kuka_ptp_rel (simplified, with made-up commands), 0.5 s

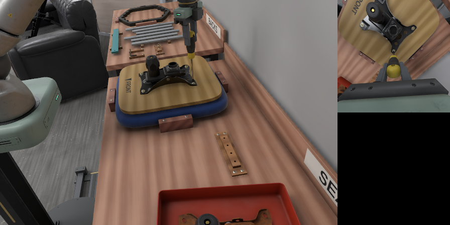R joints -20 44 -10 71 7 66 55, 651 157 261, 0 0 -100, 71 71 0, 31. Torso joints 558. Base. Camera 492 -770 624, 4 81 -58, 99 -13 -11

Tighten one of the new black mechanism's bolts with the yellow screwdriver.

PTP_REL {A1 8.07, A2 0.05, A3 14.13, A4 -0.32, A5 -10.52, A6 -0.23, A7 -57.74}
GRIP(21.5)
